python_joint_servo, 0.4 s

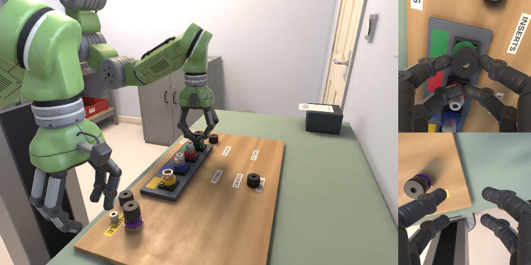R joints 12 -34 95 50 123 144 -145, 444 -272 108, 0 0 -100, -24 -97 0, 40, tips 18 -28 147, 18 28 147, -18 28 147, -18 -28 146. L joints -13 -11 63 62 64 -152 -93, 488 105 75, 0 0 -100, 98 18 0, 29, tips 20 22 147, 18 -23 147, -18 -7 142, -18 7 142. Torso joints 738. Base. Camera 729 -501 374, -33 85 -40, 94 35 -2
right.servo_j([0.203, -0.587, 1.652, 0.875, 2.145, 2.516, -2.532])
right.gripper.move(0.040)
right.move_thumb(0.018, -0.028, 0.147)
right.move_index(0.018, 0.028, 0.147)
right.move_middle(-0.018, 0.028, 0.147)
right.move_ring(-0.018, -0.028, 0.146)
left.servo_j([-0.224, -0.184, 1.093, 1.089, 1.114, -2.661, -1.624])
left.gripper.move(0.029)
left.move_thumb(0.020, 0.022, 0.147)
left.move_index(0.018, -0.023, 0.147)
left.move_middle(-0.018, -0.007, 0.142)
left.move_ring(-0.018, 0.007, 0.142)
torso.move(0.738)
base.move(0.000, 0.000, 0.000)

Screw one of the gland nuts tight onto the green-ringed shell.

right.move_ring(-0.018, -0.028, 0.147)
left.servo_j([-0.225, -0.188, 1.105, 1.085, 1.121, -2.668, -1.620])
left.gripper.move(0.042)
left.move_thumb(0.019, 0.028, 0.146)
left.move_index(0.018, -0.029, 0.146)
left.move_middle(-0.018, -0.023, 0.145)
left.move_ring(-0.018, 0.023, 0.145)
